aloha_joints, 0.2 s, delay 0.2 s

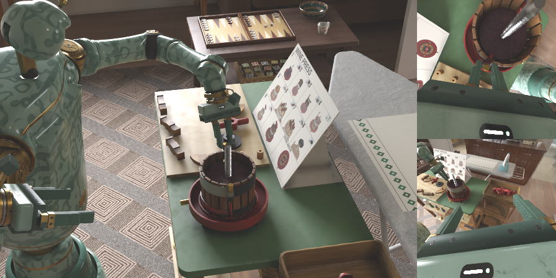R joints 9 56 78 136 -105 121 -52, 299 -378 451, 77 51 -38, 61 -75 26, 110. L joints 79 53 -69 105 -122 88 -37, 529 200 173, 19 -36 -91, -87 -49 1, 22. Torso joints 281. Base. Camera 636 -1129 1172, -9 80 -60, 100 10 -3
[1.374, 0.921, -1.205, 1.839, -2.125, 1.528, -0.645, 0.20, 0.149, 0.976, 1.356, 2.370, -1.830, 2.104, -0.915, 1.00, 0.281, 0.000, 0.000, 0.000]

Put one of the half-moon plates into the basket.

[1.463, 1.028, -1.239, 1.770, -2.058, 1.657, -0.903, 0.20, 0.149, 0.976, 1.356, 2.370, -1.830, 2.104, -0.916, 1.00, 0.281, 0.000, 0.000, 0.000]
